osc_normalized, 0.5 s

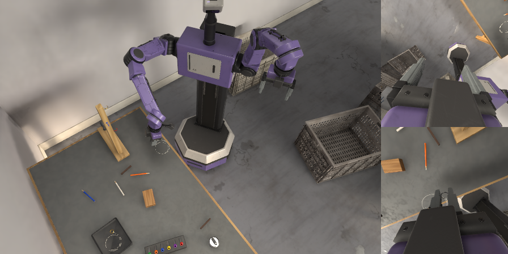R 597 -121 192, 13 -15 -98, -74 -67 0, 19. L 433 398 640, 0 0 -100, 0 -100 0, 94. Base. Camera 1229 349 1503, -51 -20 -84, -36 93 -1

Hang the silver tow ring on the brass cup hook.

[-0.074, -0.366, 0.602, -0.164, -0.120, 0.212, 0.65, 0.000, 0.000, 0.000, 0.000, 0.000, 0.000, -1.00, 0.000, 0.000, 0.000]
